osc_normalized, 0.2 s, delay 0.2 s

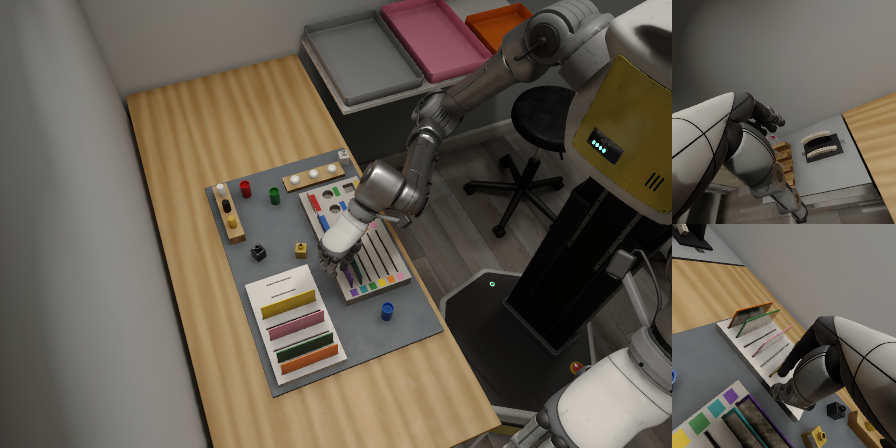R 565 -271 121, 10 0 -99, 99 10 10, 3, tips 16 37 134, 17 65 135, 7 47 77, -11 43 71. L 648 223 557, 0 0 -100, -100 0 0, 104, tips 9 10 133, 25 -112 135, 7 -113 135, -11 -113 131. Base. Camera 920 198 1156, -34 -46 -82, -81 59 0

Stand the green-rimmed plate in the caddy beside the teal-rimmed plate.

[0.253, 0.141, 0.002, -0.006, 0.009, 0.493, 0.95, 0.000, 0.000, 0.000, 0.000, 0.000, 0.000, 0.000, 0.000, 0.000, 0.000, 0.000, 0.000, 0.000, -0.002, 0.000, 0.000, 0.000, 0.000, -1.00, 0.000, 0.000, 0.000, 0.000, 0.000, 0.000, 0.000, 0.000, 0.000, 0.000, 0.000, 0.000, 0.000, 0.000, 0.000]
